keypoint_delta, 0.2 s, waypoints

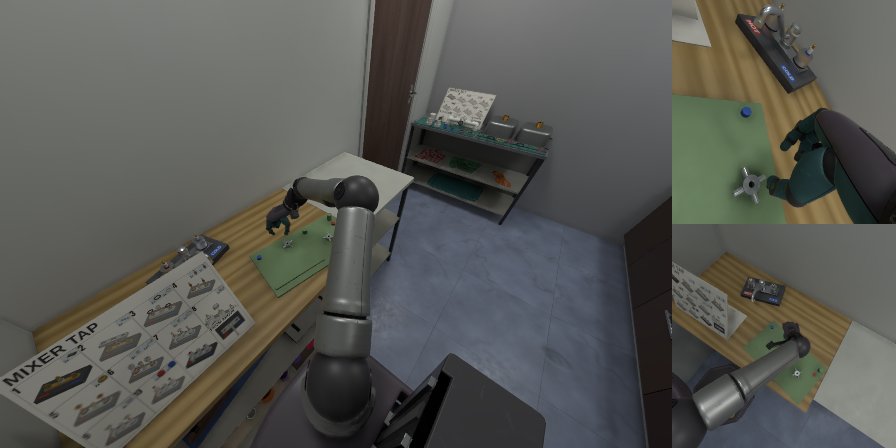R -231 672 665, -2 100 0, -100 -2 -4, 22, tips 15 21 124, 15 72 125, 6 44 74, -10 40 66, -21 39 60. Base. Camera 756, 0 68 73, 100 0 0

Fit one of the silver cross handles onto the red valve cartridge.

R527524495504500504496500494t501501500i500500500m500500500r500500500l500501500 B500500500
